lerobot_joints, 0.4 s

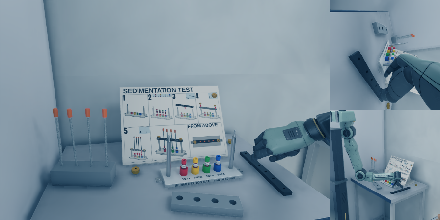R joints 54 8 87 54 -91 -137, 499 -268 54, 62 -16 -77, 29 96 4, 27, tips 19 25 149, 19 88 150, 8 52 89, -13 49 79. Torso joints 789. Base. Camera 57 292 394, 88 -39 -27, -40 -92 2
{"j1.pos": 54.2, "j2.pos": 7.9, "j3.pos": 87.2, "j4.pos": 53.8, "j5.pos": -91.5, "j6.pos": -137.0, "grip.pos": 23, "thumb_x.pos": 19.3, "thumb_y.pos": 24.6, "thumb_z.pos": 148.6, "index_x.pos": 19.4, "index_y.pos": 88.1, "index_z.pos": 150.2, "middle_x.pos": 8.3, "middle_y.pos": 52.3, "middle_z.pos": 88.9, "ring_x.pos": -13.4, "ring_y.pos": 48.7, "ring_z.pos": 79.4, "t1.pos": 789.2, "forward.pos": 0.0, "left.pos": 0.0, "turn_left.pos": 0.0}

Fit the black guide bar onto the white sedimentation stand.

{"j1.pos": 54.4, "j2.pos": 8.9, "j3.pos": 84.7, "j4.pos": 53.6, "j5.pos": -91.2, "j6.pos": -139.0, "grip.pos": 23, "thumb_x.pos": 19.2, "thumb_y.pos": 24.7, "thumb_z.pos": 148.6, "index_x.pos": 19.2, "index_y.pos": 87.9, "index_z.pos": 150.1, "middle_x.pos": 8.2, "middle_y.pos": 52.5, "middle_z.pos": 89.1, "ring_x.pos": -13.4, "ring_y.pos": 48.7, "ring_z.pos": 78.9, "t1.pos": 789.2, "forward.pos": -0.1, "left.pos": 0.0, "turn_left.pos": 0.0}
